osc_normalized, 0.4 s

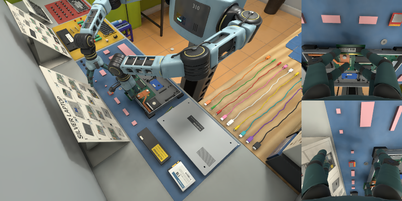R 557 -185 66, 0 17 -98, -100 4 1, 112, tips 19 -66 131, 19 66 131, -19 66 131, -19 -66 131. L 480 3 64, -16 0 -99, -1 -100 0, 46, tips 18 29 131, 19 -33 131, -19 -13 128, -19 13 127. Base. Camera 703 467 750, -33 -44 -84, -78 62 -2

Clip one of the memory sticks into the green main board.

[0.000, 0.000, 0.000, 0.000, 0.000, 0.000, -1.00, 0.000, 0.000, 0.000, 0.000, 0.000, 0.000, 0.000, 0.000, 0.000, 0.000, 0.000, 0.000, -0.254, -0.195, -0.090, -0.010, -0.005, -0.020, 0.44, 0.000, 0.030, 0.006, 0.000, -0.040, 0.014, 0.000, -0.039, 0.017, 0.000, 0.044, 0.015, 0.000, 0.000, 0.000]
